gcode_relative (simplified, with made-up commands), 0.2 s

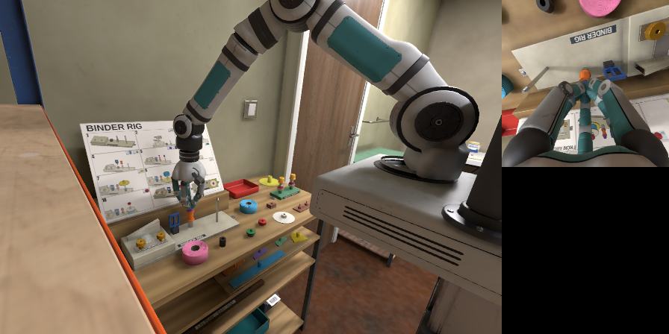R 578 231 99, 1 0 -100, 93 37 0, 2, tips 0 -8 148, 11 -3 148, 6 8 148, -5 7 150, -11 -3 148. Base. Camera -32 563 458, 68 -66 -31, -68 -73 7

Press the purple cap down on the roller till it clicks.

G91 G1 X1.1 Y-0.1 Z8.5 A0.0 B0.0 C0.0 S0.0
M100 (thumb) 0.0 -7.1 3.1
M100 (index) 9.0 -3.0 4.9
M100 (middle) 7.0 7.1 5.0
M100 (ring) -6.1 8.1 4.1
M100 (little) -10.1 -3.0 5.1
